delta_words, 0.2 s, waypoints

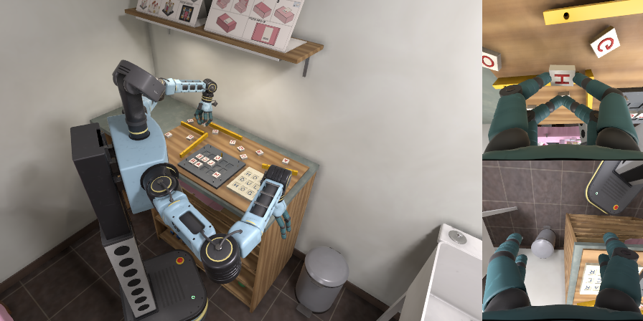R 142 804 630, 0 100 0, -83 0 55, 112, tips 19 -66 131, 19 66 131, -19 66 131, -19 -66 131. L -183 892 1409, -20 96 -21, 74 0 -68, 27, tips 19 21 130, 19 -22 131, -19 -5 125, -19 5 125. Base. Camera 967, 3 64 77, 100 -5 0

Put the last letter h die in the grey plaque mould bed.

R right 0 tipaway 0t500500500i500500500m500500500r500500500 L right 25 up 21 near 54 tipnear 2 cw 15 tipleft 1 close 15t500472487i500542476m500522486r500478485 B500500500
